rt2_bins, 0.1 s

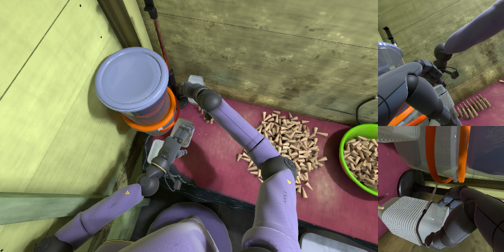R 622 -424 144, 54 -51 -67, 67 74 -1, 58, tips 17 2 106, 26 76 107, 7 76 107. L 422 -289 182, 25 -66 -70, -53 51 -67, 83, tips 17 11 104, 26 -92 107, 7 -92 107. Camera 222 -247 856, 34 -10 -94, -47 -88 -7

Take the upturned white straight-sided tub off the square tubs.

0 128 128 128 128 128 128 124 128 128 128 128 128 128 128 128 128 128 128 128 128 128 128 0 128 128 128 128 128 128 128 128 128
